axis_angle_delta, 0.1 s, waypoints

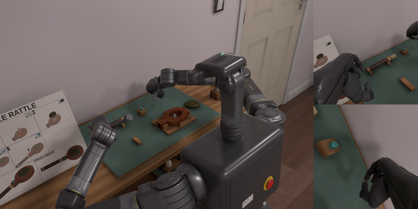R 672 -238 51, 16 -40 -90, 96 26 5, 0, tips 18 34 106, 19 55 108, 7 43 69, -10 40 61, -21 40 55. L 508 145 134, 27 -39 -88, -94 11 -33, 19, tips 17 -23 107, 17 -71 107, 6 -44 74, -10 -40 66, -21 -39 60. Base. Camera -379 615 950, 64 -51 -57, -65 -76 -3

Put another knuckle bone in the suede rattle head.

right position: -4.2 1.0 1.5; rotation: -0.06 0.11 0.99 9.1; gripper: 0.0; thumb: 0.0 0.3 -0.1; index: 0.0 -0.5 -0.3; middle: 0.0 0.0 -0.2; ring: 0.0 0.1 -0.1; little: 0.0 0.1 -0.2
left position: 0.0 0.0 -0.1; rotation: 0.97 -0.01 0.26 0.1; gripper: 2.0; thumb: -0.1 0.1 0.0; index: 0.0 0.0 0.0; middle: 0.0 0.0 0.0; ring: 0.0 0.0 0.0; little: 0.0 0.0 0.0
base: 0.0 0.0 0.0
